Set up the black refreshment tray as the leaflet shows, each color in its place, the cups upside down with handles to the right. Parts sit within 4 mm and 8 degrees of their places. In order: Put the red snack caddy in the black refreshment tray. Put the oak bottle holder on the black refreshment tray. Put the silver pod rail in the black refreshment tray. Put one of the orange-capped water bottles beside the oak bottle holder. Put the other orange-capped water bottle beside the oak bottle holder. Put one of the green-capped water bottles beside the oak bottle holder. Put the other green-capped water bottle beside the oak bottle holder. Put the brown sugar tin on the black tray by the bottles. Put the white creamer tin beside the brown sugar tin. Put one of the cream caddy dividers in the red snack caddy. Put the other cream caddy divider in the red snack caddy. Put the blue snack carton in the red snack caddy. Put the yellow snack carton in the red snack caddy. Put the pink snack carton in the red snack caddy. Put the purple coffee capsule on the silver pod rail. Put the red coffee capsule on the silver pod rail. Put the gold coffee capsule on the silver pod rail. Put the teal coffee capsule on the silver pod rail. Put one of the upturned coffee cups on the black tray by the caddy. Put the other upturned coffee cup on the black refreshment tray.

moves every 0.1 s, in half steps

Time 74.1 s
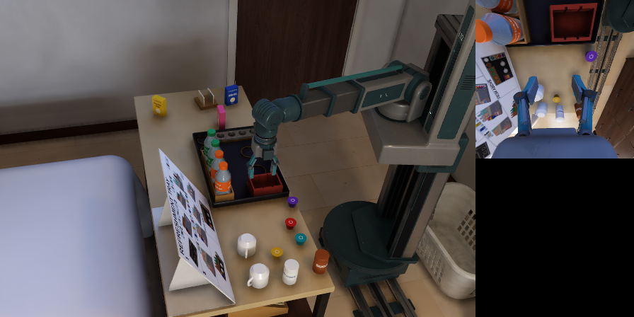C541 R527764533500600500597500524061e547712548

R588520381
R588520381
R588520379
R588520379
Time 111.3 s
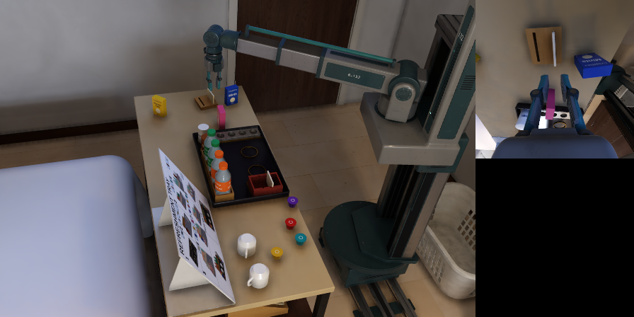C541 R481781689501600499592500540022e506725680

R469546572
R484542542
R491530521
R497518508
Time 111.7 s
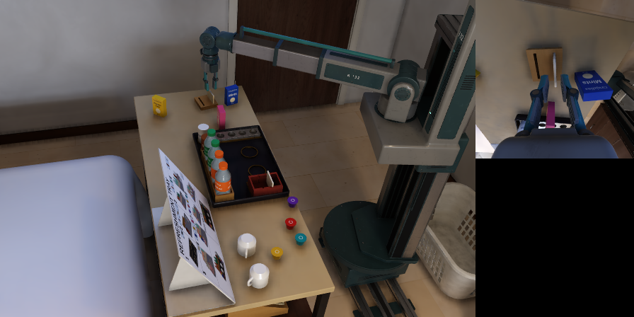C541 R478787696501600499591500541022e501731688

R500508502502500502500
hold
hold
R500500500500500500500
hold
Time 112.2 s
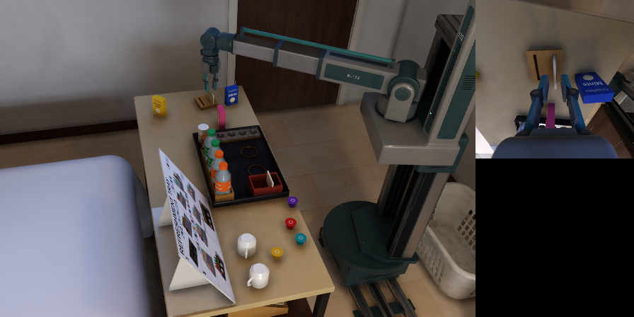C541 R478788696500600500591500541022e502732688

hold
R500508500
R500516502
R500528502
R500536502
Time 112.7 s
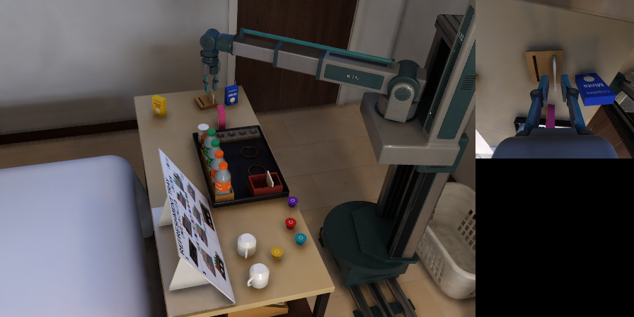C541 R478790696500600500591500541022e502733688

R500532500
R500524500
hold
hold
